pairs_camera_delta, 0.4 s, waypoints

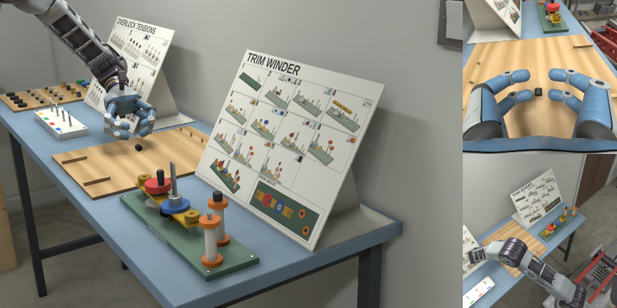R -234 -52 1477, 39 73 -56, -90 18 -39, 26, tips 18 -21 131, 18 21 131, -18 21 130, -18 -21 130. Base. Camera 1335, -4 -94 -35

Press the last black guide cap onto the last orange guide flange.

position x=+11 y=+29 z=-2 rotation rx=-0.1 ry=-0.4 rz=-0.1 thumb thumb_x=+0 thumb_y=+0 thumb_z=+0 index index_x=+0 index_y=+0 index_z=+0 middle middle_x=+0 middle_y=+0 middle_z=+0 ring ring_x=+0 ring_y=+0 ring_z=+0 | base forward=+0 left=+0 turn_left=+0.0
